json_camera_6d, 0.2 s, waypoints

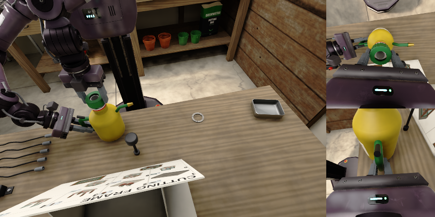R -292 77 681, 82 27 50, 15 75 -64, 16. L -227 -32 569, 6 64 77, 100 -2 -6, 58. Base. Camera 1375, -6 -64 -76
{"right": {"position": [-0.292, 0.077, 0.681], "rotation": [0.553, -0.602, -0.576, 0.148, 0.751, -0.643], "gripper": 0.016}, "left": {"position": [-0.227, -0.032, 0.569], "rotation": [0.021, -0.767, 0.641, 0.998, -0.023, -0.061], "gripper": 0.058}, "base": [0.000, 0.000, 0.000]}

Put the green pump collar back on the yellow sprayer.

{"right": {"position": [-0.292, 0.077, 0.681], "rotation": [0.553, -0.604, -0.574, 0.148, 0.749, -0.646], "gripper": 0.000}, "left": {"position": [-0.227, -0.032, 0.569], "rotation": [0.022, -0.767, 0.641, 0.998, -0.022, -0.061], "gripper": 0.049}, "base": [0.000, 0.000, 0.000]}
